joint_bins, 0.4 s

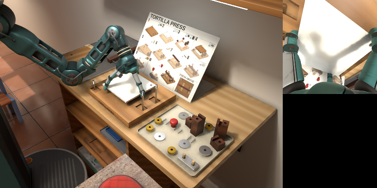R joints 8 35 103 -36 -109 -142, 533 -129 54, 2 -1 -100, -39 92 -2, 148, tips 0 -91 149, 92 53 139, -92 53 139. Torso joints 599. Base. Camera 305 -1027 723, 24 76 -61, 95 -31 -1

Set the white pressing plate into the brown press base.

128 127 128 127 129 128 255 128 128 128 128 128 128 128 128 128 128 128 128 128
